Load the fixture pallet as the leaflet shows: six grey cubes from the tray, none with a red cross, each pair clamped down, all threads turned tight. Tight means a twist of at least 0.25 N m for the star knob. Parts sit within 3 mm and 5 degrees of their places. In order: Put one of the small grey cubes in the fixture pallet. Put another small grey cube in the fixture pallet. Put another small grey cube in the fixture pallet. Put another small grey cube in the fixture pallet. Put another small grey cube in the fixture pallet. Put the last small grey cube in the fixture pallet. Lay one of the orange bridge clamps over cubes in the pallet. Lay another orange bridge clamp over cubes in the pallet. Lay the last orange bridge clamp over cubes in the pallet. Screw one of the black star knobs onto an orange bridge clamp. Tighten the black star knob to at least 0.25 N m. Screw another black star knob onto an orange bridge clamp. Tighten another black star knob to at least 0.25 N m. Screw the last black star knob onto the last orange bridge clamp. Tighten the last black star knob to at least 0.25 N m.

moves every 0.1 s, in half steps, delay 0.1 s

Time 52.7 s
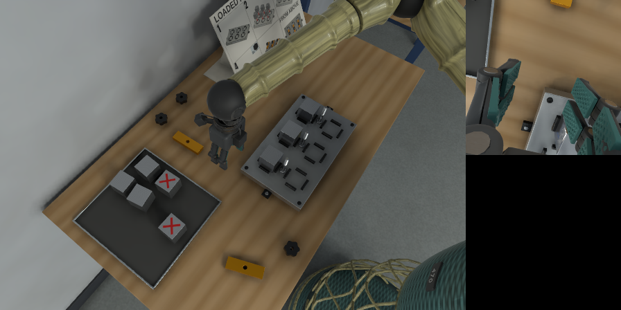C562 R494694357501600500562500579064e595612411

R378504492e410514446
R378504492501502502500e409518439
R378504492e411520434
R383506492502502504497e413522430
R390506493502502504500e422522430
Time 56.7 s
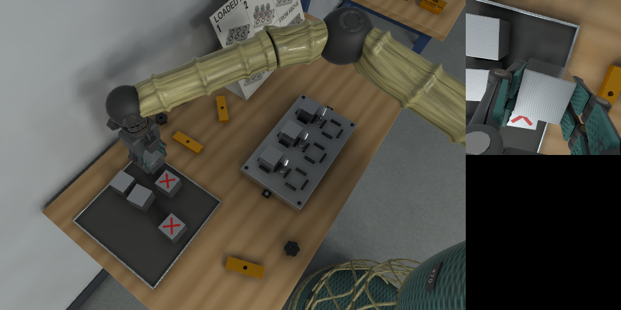C562 R453692356500600500563500577051e567616390

R621474531e600472583
R623480532499498498500e601476576
R624482529e604480569
R624482529e606486564
R624484529e607486557
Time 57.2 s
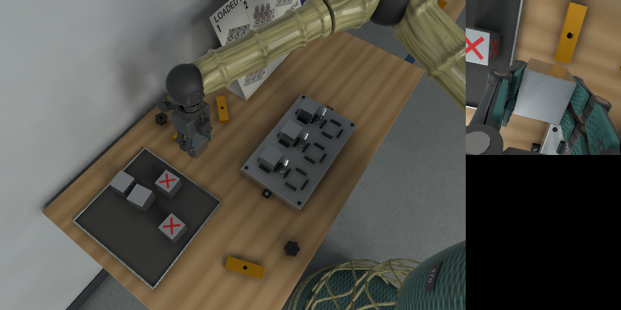C562 R485686364499600500563500578051e595609411

R622484530e609490551
R622484530e613494547
R622484530499498498500e616492540
R624484529e617492533
R624482529e622502530
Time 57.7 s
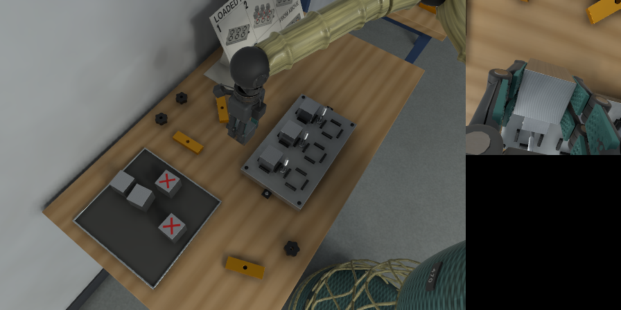C562 R518682373499600500562501579051e626607423

R624482529e623504523
R624484529e627506517
R624486529501498497500e631514512
R625488531e634520506
R624492529e638528500
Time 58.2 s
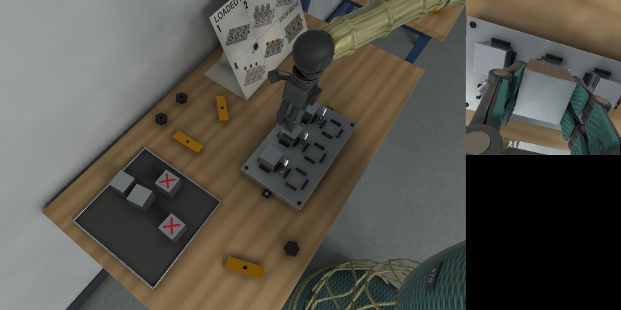C562 R551679382499600501561500579051e662610428

R624496529
R621506529499500498500
R613520526
R583552520
R547578511
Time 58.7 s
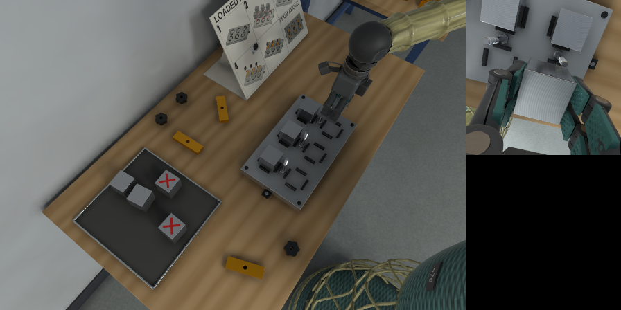C562 R581684389499600500561501579051e696621424

R520574503
R509552500
R504528498
R502512499
R499504498500498500500
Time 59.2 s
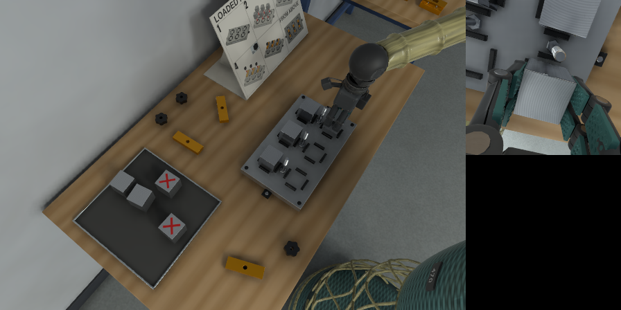C562 R584698390500600500561500579051e698624424

hold
hold
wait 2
R502506499
R503514501
R502520499
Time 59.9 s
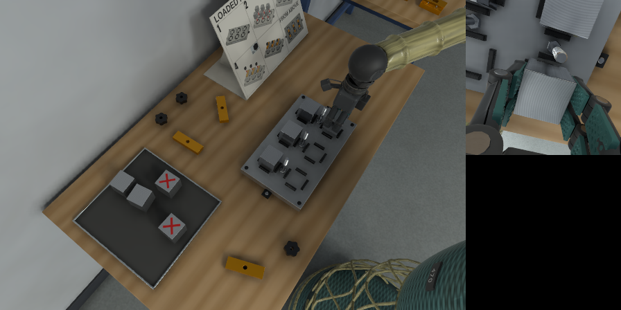C562 R584699390500600500560500580051e698625424

R501518497e498512501
R499514498
R500510500
hold
hold
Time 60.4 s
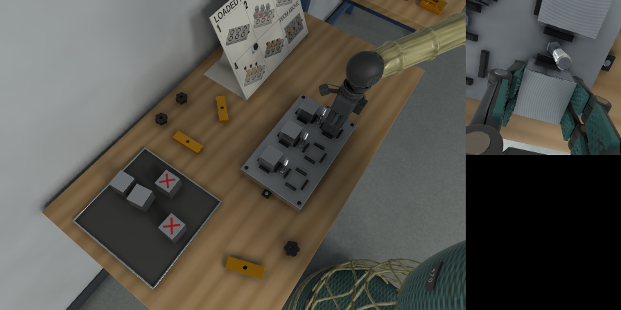C562 R584704390500600500560500580051e698626424

hold
R499498498
hold
R498500496
hold
hold
R499498498
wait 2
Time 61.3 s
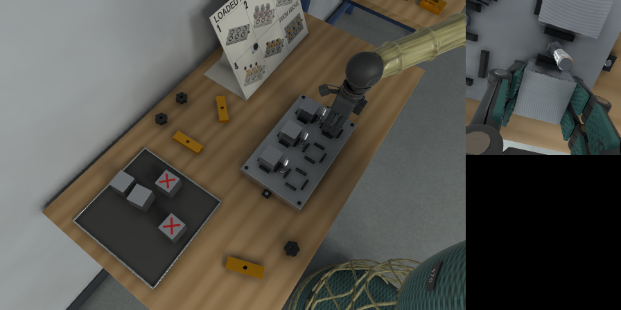C562 R584704390500600500560500580051e698626424

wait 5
R499496498500500500516
R499500498
hold
hold
R500498500
R500488500
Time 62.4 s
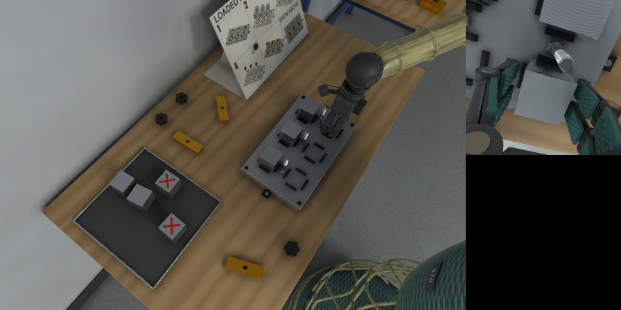C562 R584704390500600500560500580067e698626424

R501470497
R495442496
R488414495
R459420488
R419452475500498500500
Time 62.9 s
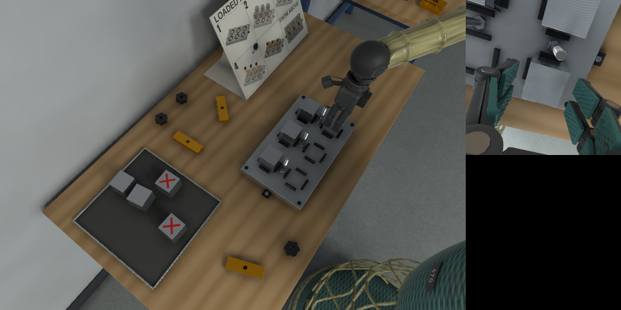C562 R583690389500600500561500580067e695621424

R390482468e371460525
R381496463500498500500e359470520
R384500464500498500500e362472512
R384500464e364474504
R381506463501498502500e367480496
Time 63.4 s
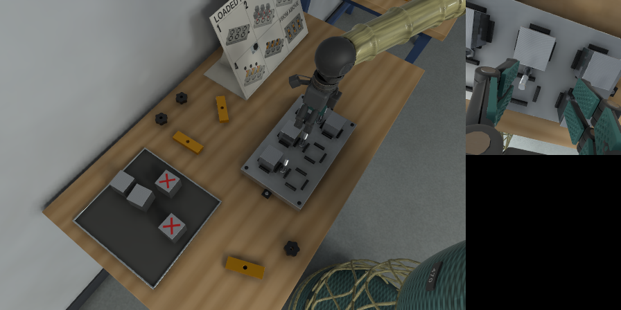C562 R553686380501600500559500581067e658612428

R381508463e370484490
R382510465501498502500e373490483
R382508465499498503500e377492477
R383510462499496503500e381498472
R383510462501498502503e380504466
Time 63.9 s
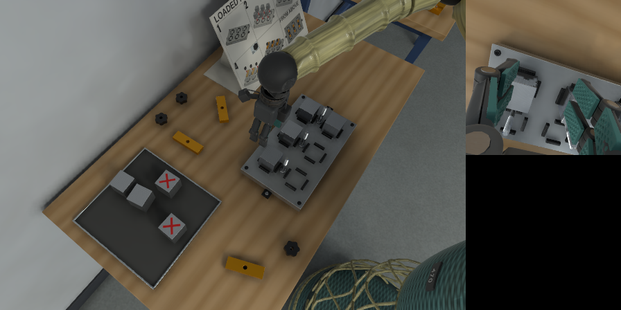C562 R521688370501600500558500582067e623609423

R381512463501498502503e385506461
R380512466e389508457
R382510465e393510452
R384510464502498504500e398512448
R382512465502496504500e397516442
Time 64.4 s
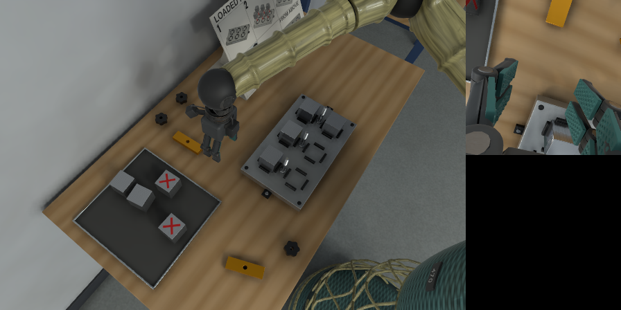C562 R489691360501600500556500583070e593611410

R382510465e398518436
R382510465499498503500e403518432
R382512465e407524427
R380510466502498504500e407524418
R382512465e407526409
